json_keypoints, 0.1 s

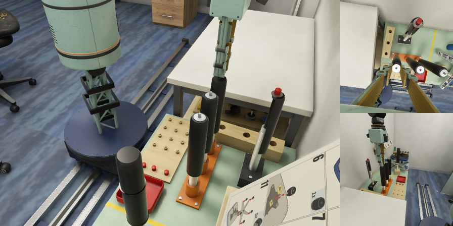R 250 -665 393, -1 1 -100, -78 -63 0, 30. Base. Camera -213 -1197 799, 36 67 -65, 88 -48 0
{"arm": {"points": [250.8, -666.0, 513.1, 269.6, -649.6, 393.1, 230.9, -680.6, 393.1]}, "base": [0.0, 0.0, 0.000]}

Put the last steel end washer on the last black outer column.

{"arm": {"points": [249.6, -665.0, 512.9, 265.6, -652.1, 392.9, 233.5, -677.8, 392.9]}, "base": [0.1, 0.0, 0.000]}
